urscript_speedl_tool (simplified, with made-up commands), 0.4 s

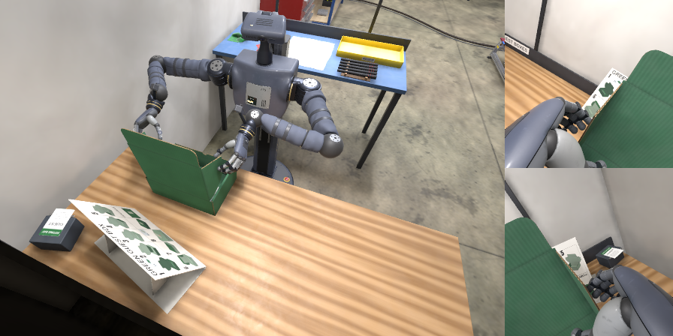R -394 708 740, 42 50 -76, -87 -1 -49, 55, tips 15 12 124, 21 83 125, 4 82 126, -12 82 122, -27 84 109. L -109 707 628, -82 50 -28, -32 0 95, 55, tips 15 -11 125, 21 -82 125, 4 -82 125, -12 -82 121, -27 -85 109. Base. Camera 962, 2 76 65, 100 -2 0

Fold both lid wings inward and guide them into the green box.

right: speedl(in_tool([0.003, -0.046, 0.019, 0.06, 0.00, -0.03]), a=5)
right: rq_move(110)
right: set_thumb([0.000, 0.000, 0.000])
right: set_index([0.000, -0.001, 0.003])
right: set_middle([0.000, 0.000, 0.000])
right: set_ring([0.000, 0.000, 0.000])
right: set_little([0.000, 0.000, 0.000])
left: speedl(in_tool([0.002, 0.042, 0.016, -0.06, 0.00, 0.03]), a=5)
left: rq_move(109)
left: set_thumb([0.000, 0.000, 0.000])
left: set_index([0.000, 0.001, 0.002])
left: set_middle([0.000, 0.000, 0.000])
left: set_ring([0.000, 0.000, 0.000])
left: set_little([0.000, 0.000, 0.000])
set_base([0.000, 0.000, 0.000])
